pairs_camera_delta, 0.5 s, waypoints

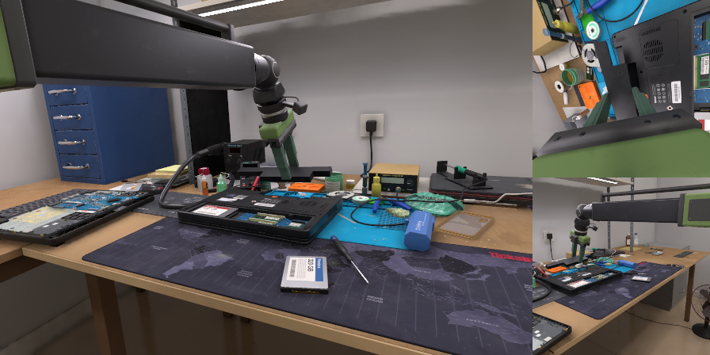R 62 -22 834, 27 83 48, -41 55 -73, 48. Camera 272, -5 -97 -22

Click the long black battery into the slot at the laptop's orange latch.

position x=+1 y=+27 z=+6 grip=-12
